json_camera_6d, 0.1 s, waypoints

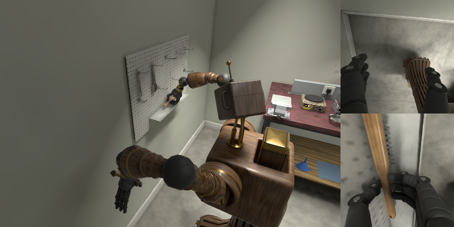R 13 -91 1697, -39 68 62, 80 58 -13, 15, tips 0 -40 146, 23 -8 130, 0 -7 131, -23 -7 130. L -191 399 960, 0 87 50, 47 -44 76, 126, tips 0 76 145, 23 -74 147, 0 -74 147, -23 -74 147. Camera 1750, 0 -87 -50
{"right": {"position": [0.013, -0.091, 1.697], "rotation": [0.449, -0.452, 0.771, 0.805, 0.580, -0.128], "gripper": 0.015, "thumb": [0.000, -0.040, 0.146], "index": [0.023, -0.008, 0.130], "middle": [0.000, -0.007, 0.131], "ring": [-0.023, -0.007, 0.130]}, "left": {"position": [-0.191, 0.399, 0.960], "rotation": [-0.882, -0.233, 0.410, 0.471, -0.444, 0.762], "gripper": 0.126, "thumb": [0.000, 0.076, 0.145], "index": [0.023, -0.074, 0.147], "middle": [0.000, -0.074, 0.147], "ring": [-0.023, -0.074, 0.147]}}

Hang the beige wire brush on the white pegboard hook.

{"right": {"position": [0.011, -0.090, 1.700], "rotation": [0.450, -0.449, 0.772, 0.805, 0.578, -0.133], "gripper": 0.000, "thumb": [0.000, -0.026, 0.144], "index": [0.023, -0.013, 0.130], "middle": [0.000, -0.011, 0.130], "ring": [-0.023, -0.014, 0.129]}, "left": {"position": [-0.193, 0.398, 0.961], "rotation": [-0.881, -0.235, 0.411, 0.473, -0.442, 0.762], "gripper": 0.126, "thumb": [0.000, 0.076, 0.145], "index": [0.023, -0.074, 0.147], "middle": [0.000, -0.074, 0.147], "ring": [-0.023, -0.074, 0.147]}}
